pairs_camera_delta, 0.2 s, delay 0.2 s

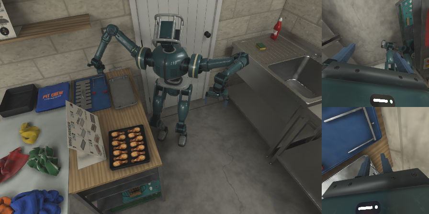R -553 -341 1777, -2 18 98, -16 -97 17, 30. L 354 -19 1216, 6 68 73, -94 -21 26, 110. Base. Camera 1998, -6 -68 -73

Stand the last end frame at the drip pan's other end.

R: position x=-44 y=-6 z=+53 rotation rx=-20.7 ry=-0.5 rz=-5.5 | L: position x=+0 y=+0 z=+0 rotation rx=+0.0 ry=+0.1 rz=+0.0 | base forward=+0 left=+0 turn_left=+0.0
